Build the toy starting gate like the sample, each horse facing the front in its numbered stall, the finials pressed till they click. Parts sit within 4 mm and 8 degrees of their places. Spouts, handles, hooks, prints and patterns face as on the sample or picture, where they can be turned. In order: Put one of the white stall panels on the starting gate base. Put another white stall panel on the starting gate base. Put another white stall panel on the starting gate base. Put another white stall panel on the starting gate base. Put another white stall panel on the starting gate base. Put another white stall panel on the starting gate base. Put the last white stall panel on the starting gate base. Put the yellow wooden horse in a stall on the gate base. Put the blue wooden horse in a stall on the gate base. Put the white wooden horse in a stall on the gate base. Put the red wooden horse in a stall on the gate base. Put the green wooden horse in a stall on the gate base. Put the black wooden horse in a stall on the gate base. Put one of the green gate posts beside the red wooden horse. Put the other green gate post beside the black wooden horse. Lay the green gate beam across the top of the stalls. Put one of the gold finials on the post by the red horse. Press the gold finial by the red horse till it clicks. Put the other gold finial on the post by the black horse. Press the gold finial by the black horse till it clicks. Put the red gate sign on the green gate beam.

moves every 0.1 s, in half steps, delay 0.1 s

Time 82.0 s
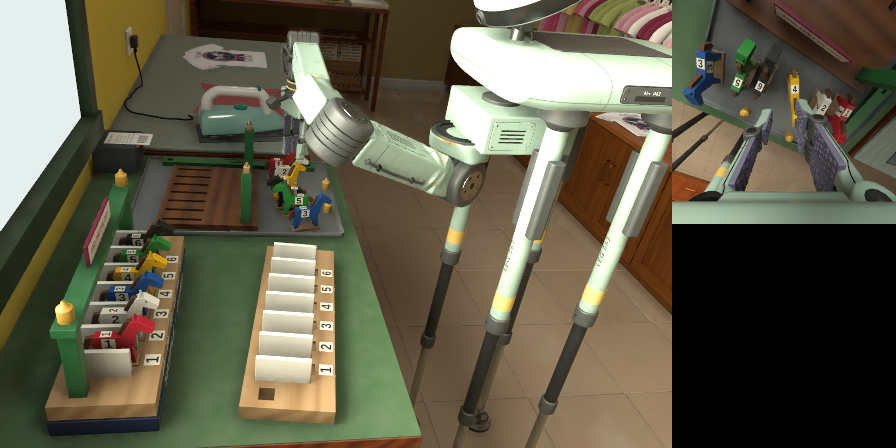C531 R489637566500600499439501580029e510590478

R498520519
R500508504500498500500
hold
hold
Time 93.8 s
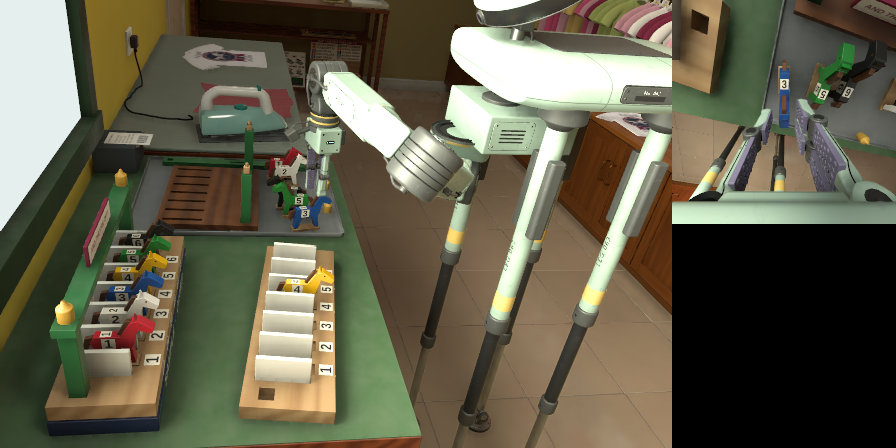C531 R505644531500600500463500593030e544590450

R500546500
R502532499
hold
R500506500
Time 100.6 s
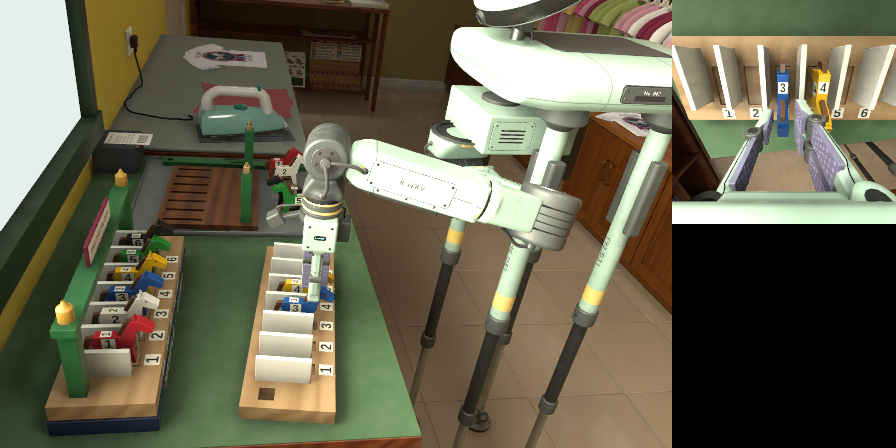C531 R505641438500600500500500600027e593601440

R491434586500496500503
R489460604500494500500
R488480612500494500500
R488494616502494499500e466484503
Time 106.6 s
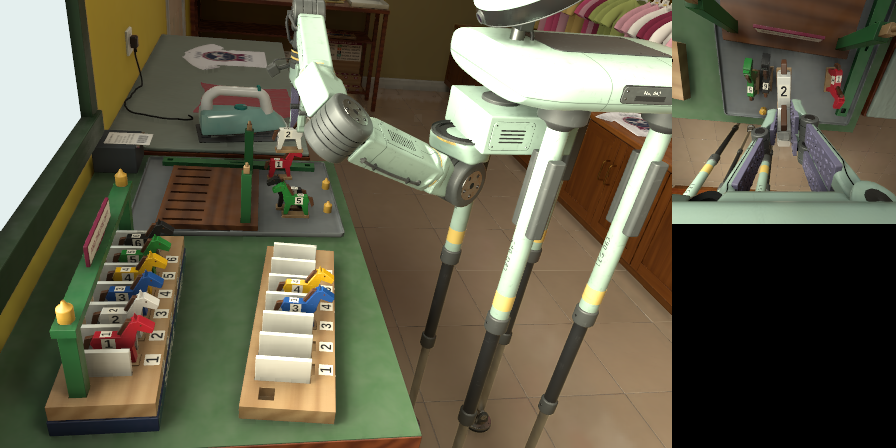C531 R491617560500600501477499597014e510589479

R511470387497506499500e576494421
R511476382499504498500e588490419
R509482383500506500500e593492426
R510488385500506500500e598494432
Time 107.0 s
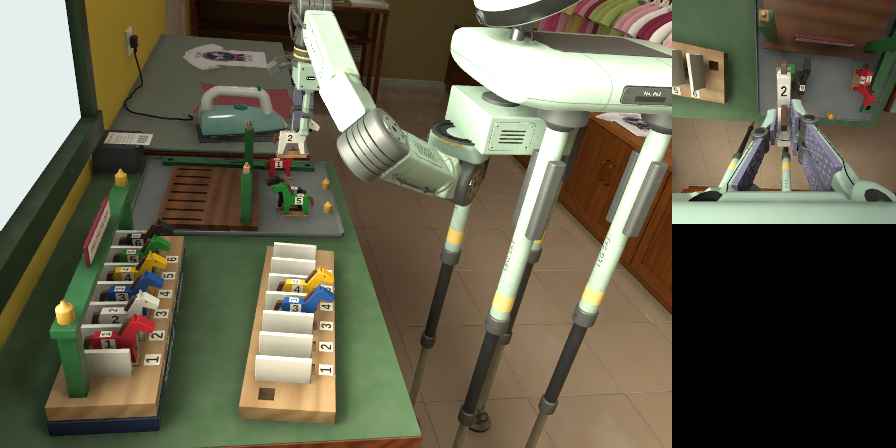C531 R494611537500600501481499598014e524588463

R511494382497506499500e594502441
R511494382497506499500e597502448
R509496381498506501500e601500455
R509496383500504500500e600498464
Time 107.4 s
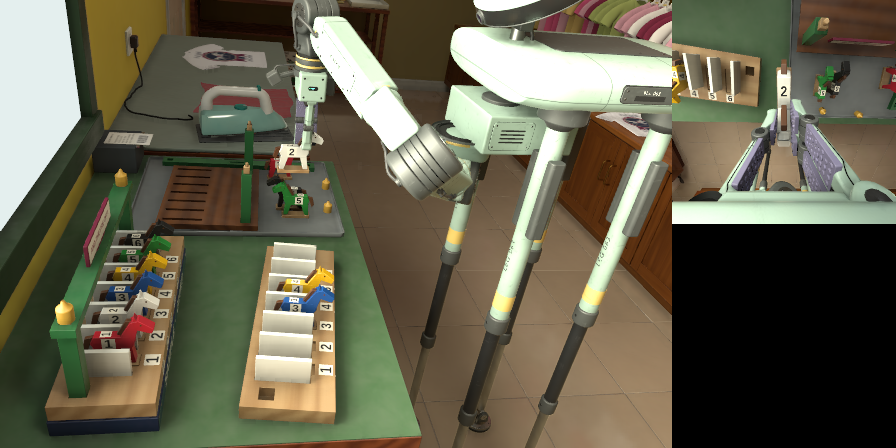C531 R496610513500600501485499599014e544589450

R511496382500504500500e598494474
R510496380497506499500e596490484
R510496385497506499500e579494490
R511496382498506501500e574496494
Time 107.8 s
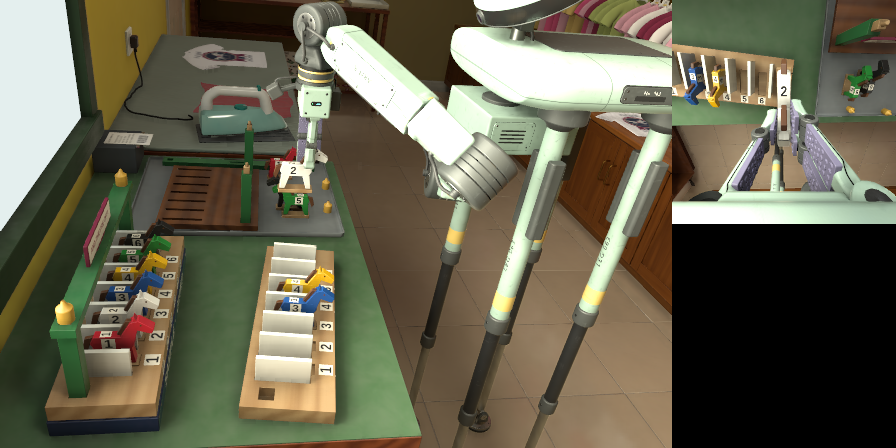C531 R498609489500600501489499599014e564588445

R511496382498506501500e564500495
R511494382498506501500e548506495
R509496383498506501500e536506497
R509498383498506501500e530502499
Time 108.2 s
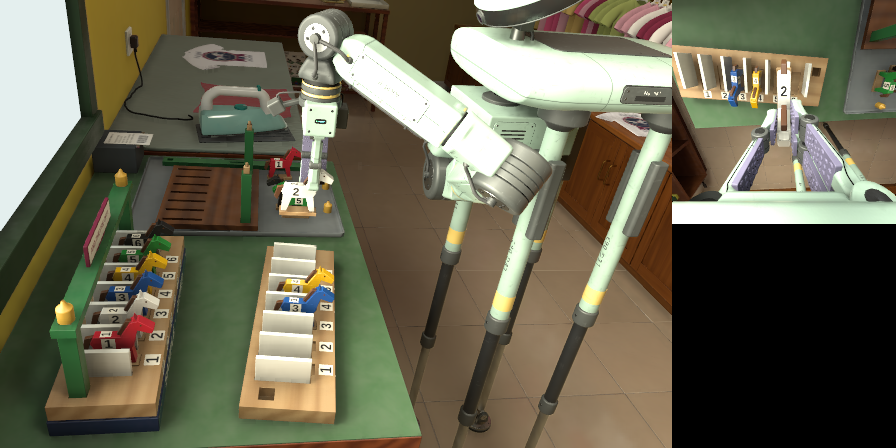C531 R501608465500600501493499600014e577588443

R509500388497504499500e525498502
R510510389497504499500e517504499
R507526393498506501500e519506498
R508550399498506501500e525510497
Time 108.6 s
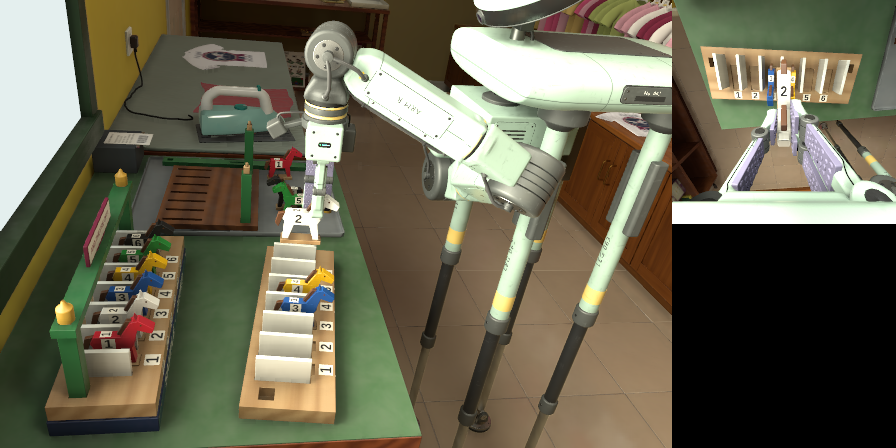C531 R503609442501600501496499600014e583589443

R506568413498504501500e521520493
R504588437
R501596460498502501500e521534488
R500582480e521514497
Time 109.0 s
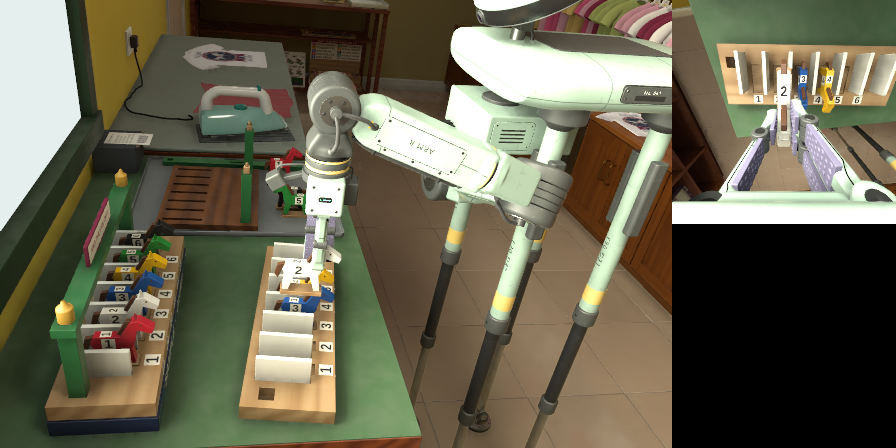C531 R505624426500600500499500600014e587594442

R499554494e513504500
R500528500e506504499
R498512501e502504499
hold
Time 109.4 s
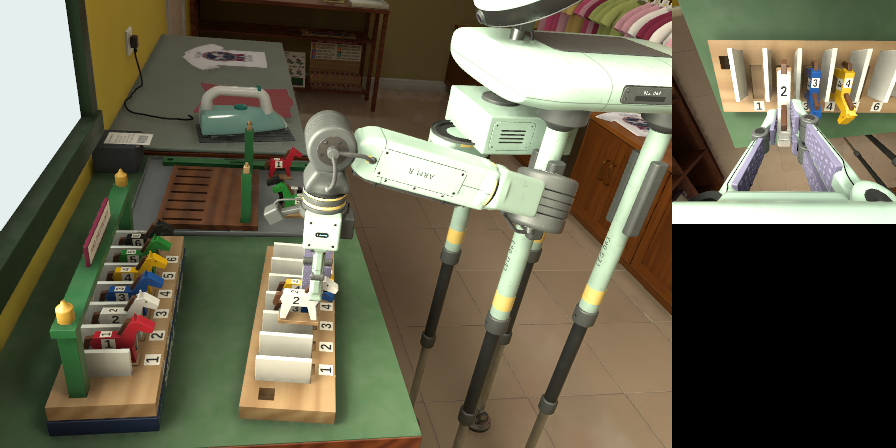C531 R505634424500600500500500600014e591596441

hold
R500516500
R500534500
R502550499
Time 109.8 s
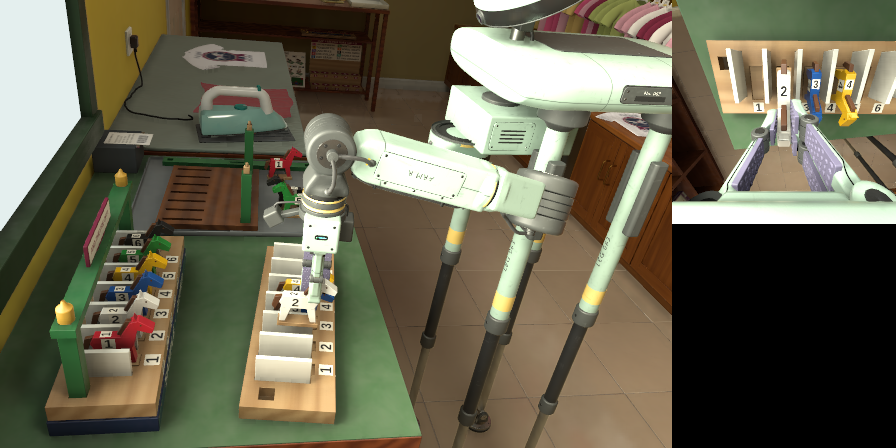C531 R505636424500600500499500600014e591597441

R502552499
R500542500
R499528498
R498520501
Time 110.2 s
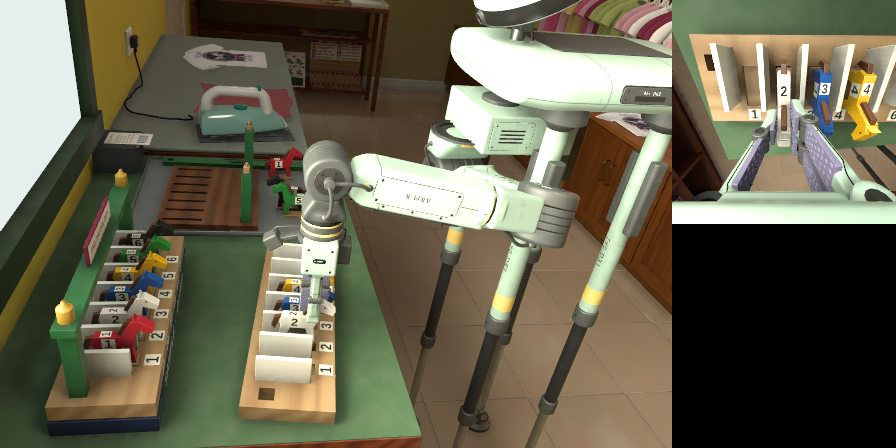C531 R505646424500600500499500600014e592601440

R500518500
R500512500
hold
hold
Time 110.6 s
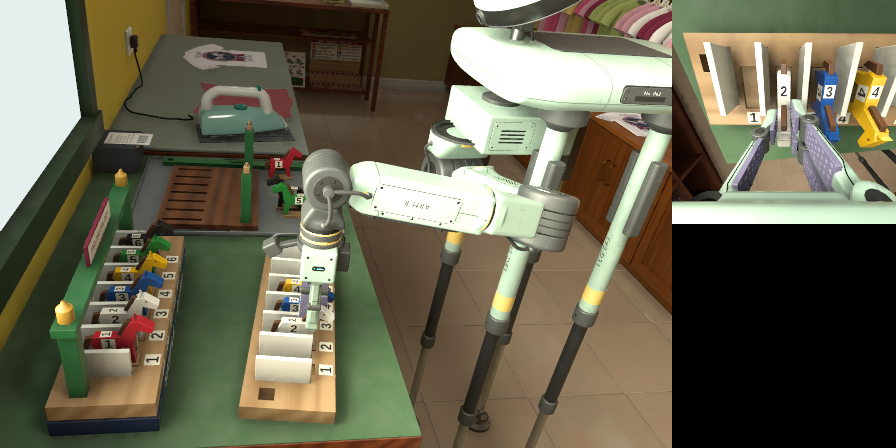C531 R505648424500600499499501600014e593603439

R499502503500500500512
hold
hold
hold
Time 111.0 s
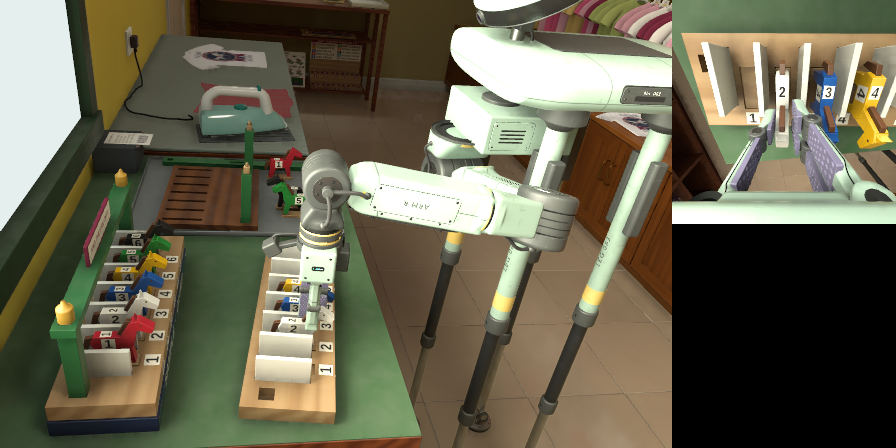C531 R505649424500600499500501600023e593603439

hold
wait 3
R500482500
R500460500
R500428509
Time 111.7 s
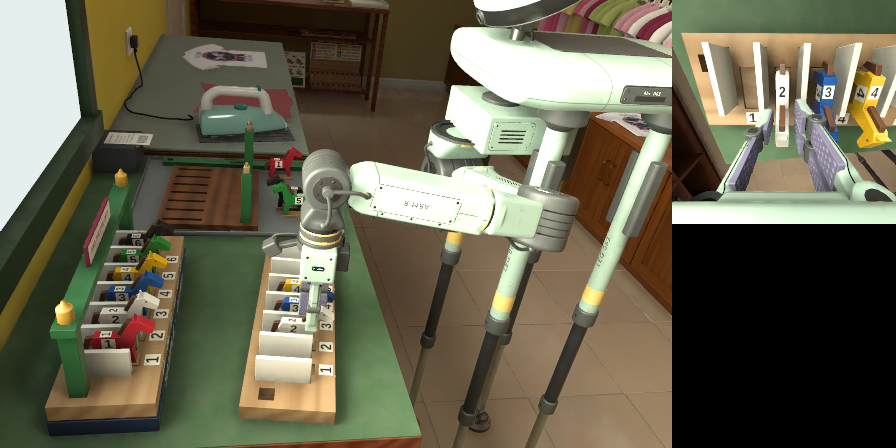C531 R505648424500600500499500600026e593603439

R498412523
R492414554500498500500
R491434584502496499503
R489458604502496499500
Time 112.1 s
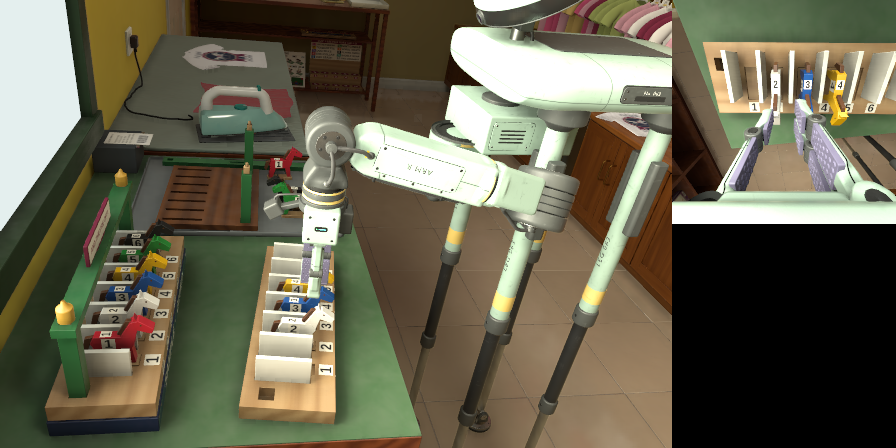C531 R504632429500600499499501600026e591594442

R488478612500494500500e485484505
R487494619500494500500e478496499
R486502617502494499500e470500496
R486506617e462504494
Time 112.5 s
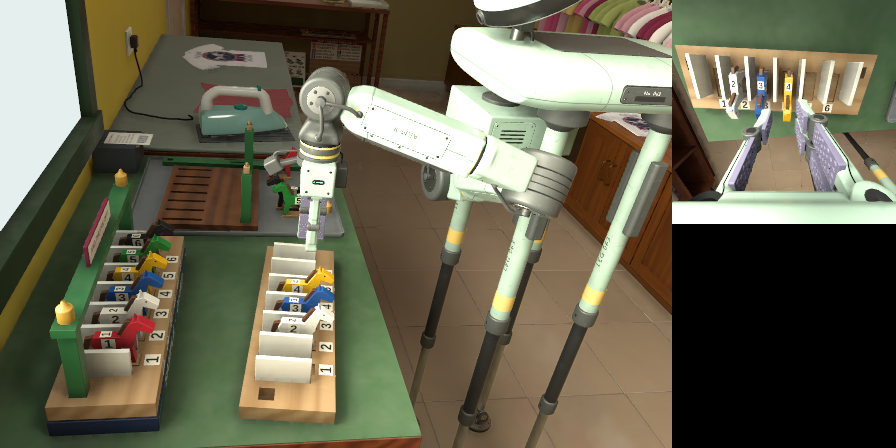C531 R502626452500600499495501600029e588590443

R485506619502496499500e454502495
R486508621502494499500e446500499
R487506619502494499500e446486507
R486506617503494501500e445474515
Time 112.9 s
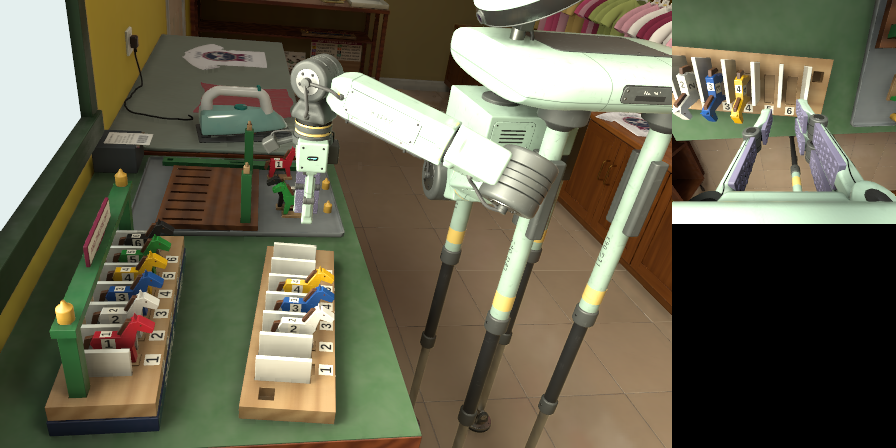C531 R499627476500600499492501600029e579590443

R485506619503494501500e432482514
R486508621503494501500e417496512
R485508619502496499500e403506514
R486506617502496499500e401500524
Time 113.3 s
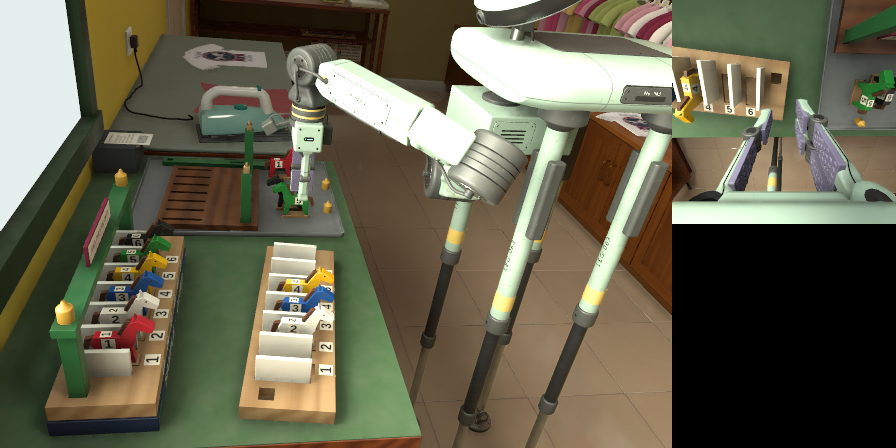C531 R496628500500600500488500599029e565586445

R486506617501494502500e398502532
R487506619501494502500e396500542
R486506617502494499500e395504549
R486506617502496499500e395502560
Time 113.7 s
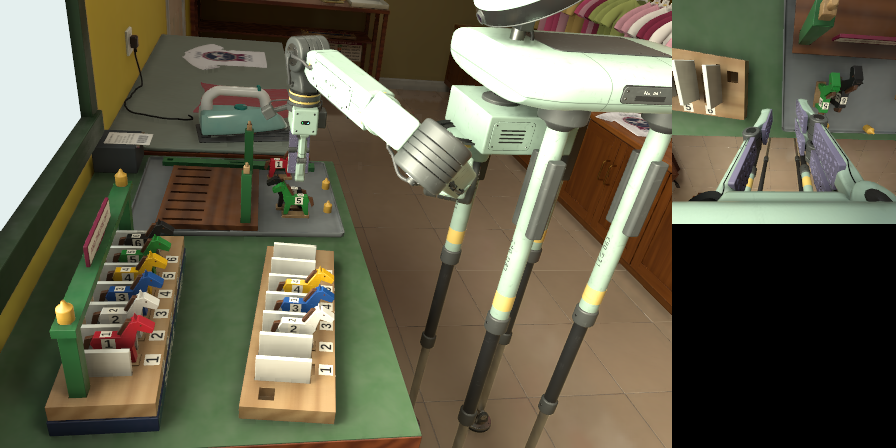C531 R493629524500600499484501599029e544586452

R485508619503496501500e395508569
R487508619501494502500e402508574
R487508619503494501500e404516582
R487510619503494501500e410516591
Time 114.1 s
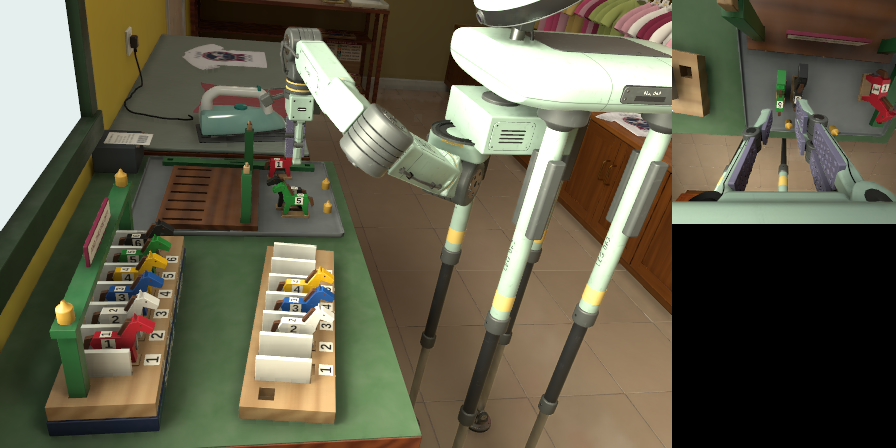C531 R490631547500600500480500598029e523587465

R485512615e429504593
R487514614500496500500e434508599
R487516614501494502500e435520603
R485522611503494501500e446520598
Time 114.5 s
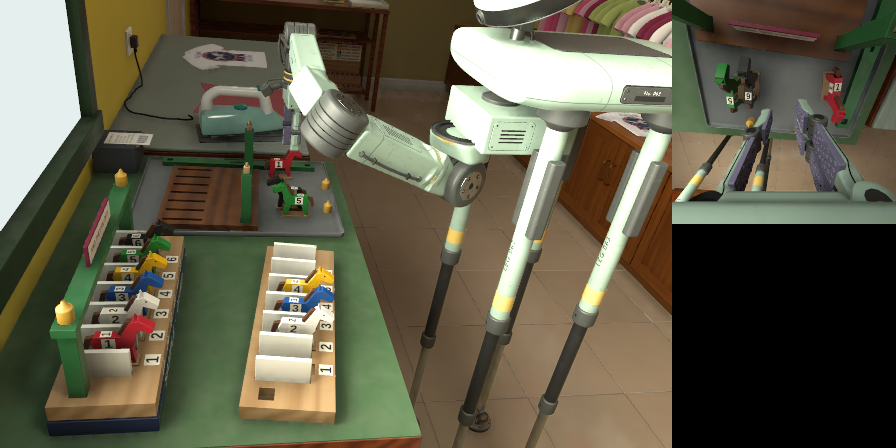C531 R487633572501600500477501597029e506588485

R486526603503496501500e462510593
R489528576
R494528545501498502500
R496520520
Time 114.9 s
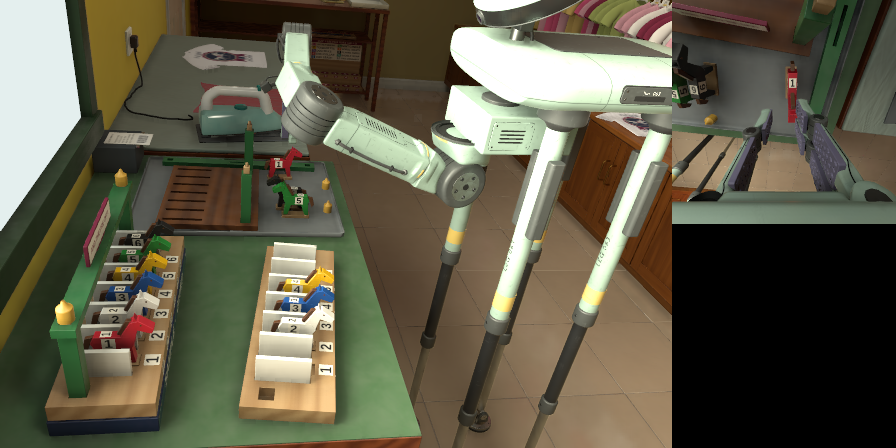C531 R485638592501600500474500597029e497591504

hold
hold
hold
R499514498
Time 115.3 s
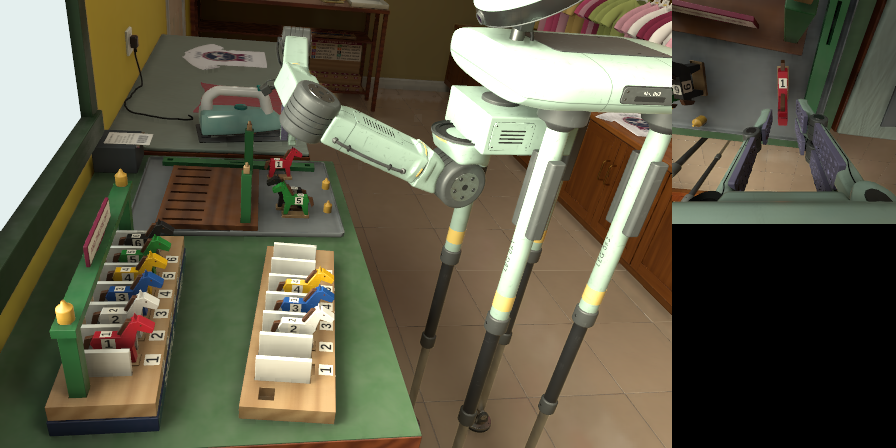C531 R484640595500600500473500596029e497592506

R499532498
R499548498
R498554501
R500548500
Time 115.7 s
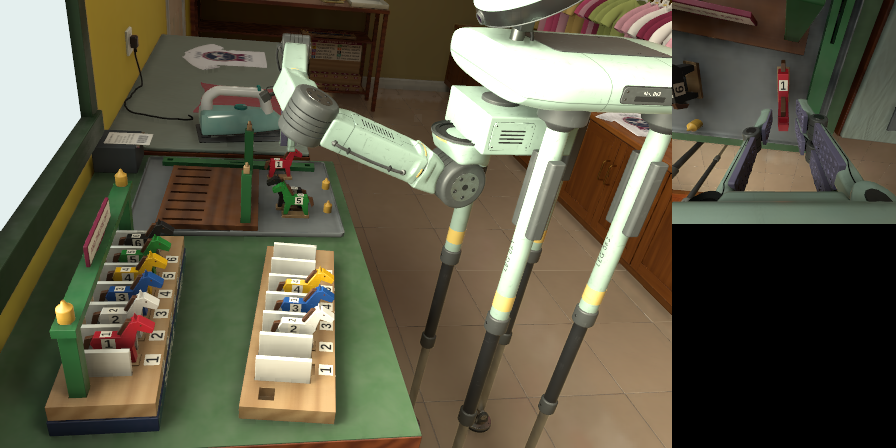C531 R484646594500600500473500596029e496594505

R500532500
hold
R500504500
hold
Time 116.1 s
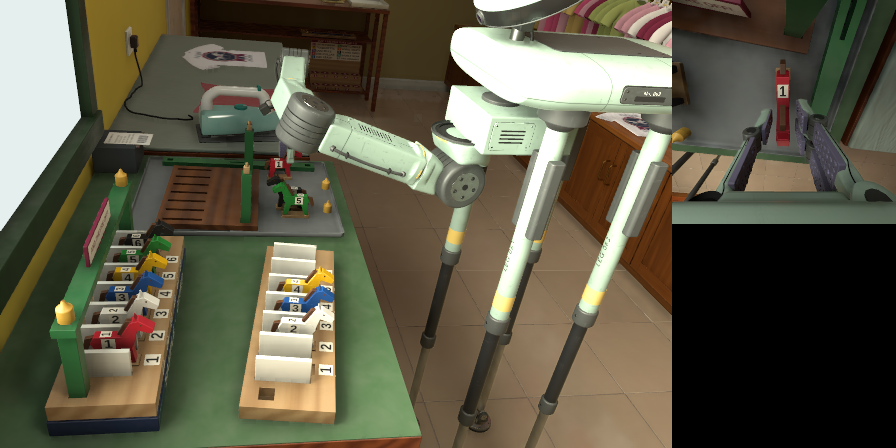C531 R484653594500600500473500596029e495597505

R500500500500500500477
hold
hold
hold
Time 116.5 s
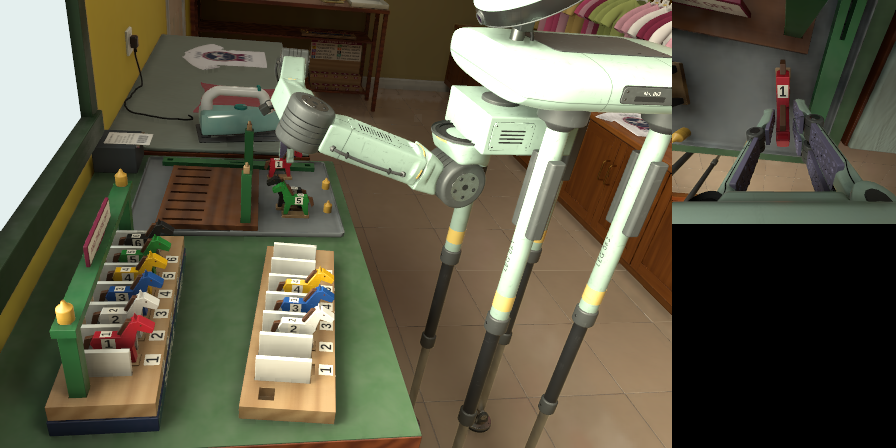C531 R484653594500600500473500596019e495597505

hold
hold
hold
hold
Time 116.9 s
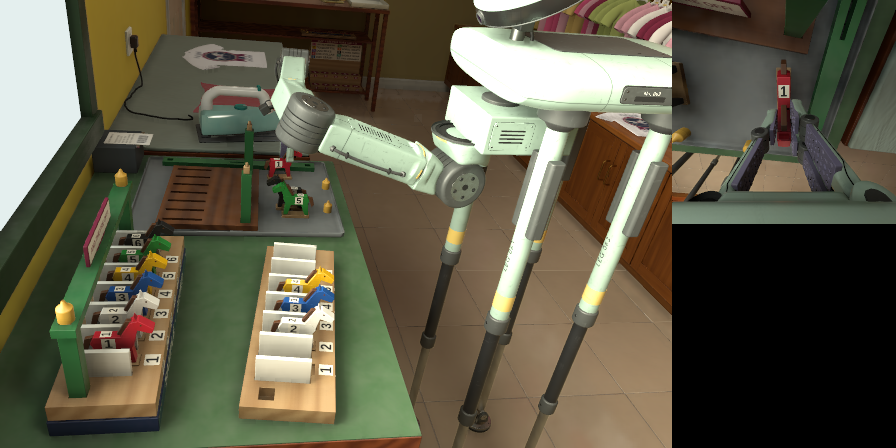C531 R484653594500600500473500596015e495597505

hold
hold
R499480498
R500458496
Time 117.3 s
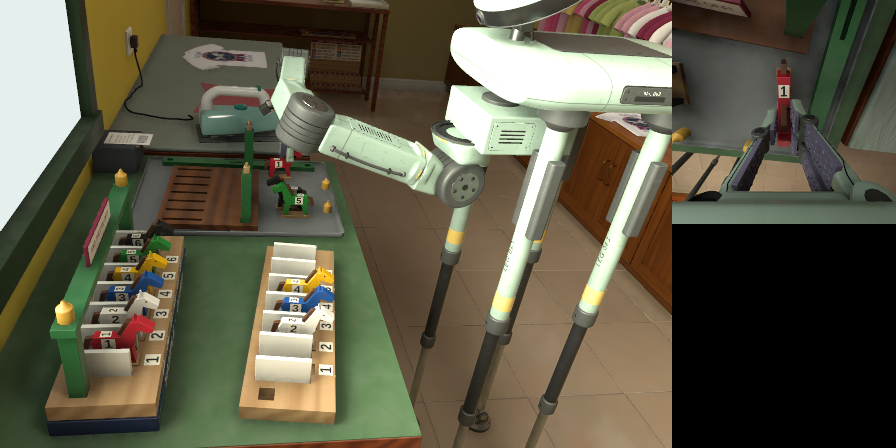C531 R484653594500600500473500596014e495597505

R501426484
R503408468e519468475
R505404445500502500500
R509412425
